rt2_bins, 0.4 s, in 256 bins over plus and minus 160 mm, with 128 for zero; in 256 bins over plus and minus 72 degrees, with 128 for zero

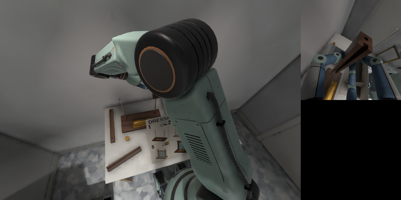R 436 39 369, -6 -89 -45, -100 7 0, 18, tips 0 -26 146, 8 10 142, -8 9 143. Base. Camera 45 188 758, 58 -18 -80, -30 -96 0

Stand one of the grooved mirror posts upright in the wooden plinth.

0 128 128 71 137 128 128 250 128 128 128 128 128 128 129 128 127 128 128 128
